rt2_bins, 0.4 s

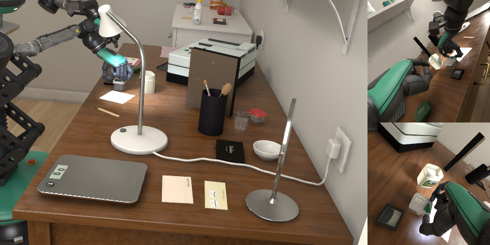R 510 -113 33, 6 7 -100, 99 -13 5, 21, tips 17 21 107, 17 71 108, 6 43 72, -10 41 63, -22 39 57. L 450 74 108, 28 -29 -91, -66 63 -41, 0, tips 33 -78 94, 29 -110 121, 6 -40 64, -10 -38 59, -22 -37 55. Base. Camera 703 -1548 529, 4 91 -41, 100 0 9

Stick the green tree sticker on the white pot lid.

0 128 128 128 128 128 128 204 128 129 128 128 128 128 128 128 129 128 128 130 129 128 130 131 123 127 130 131 123 255 128 128 128 128 128 128 128 128 128 128 128 128 128 128 128 128 128 128
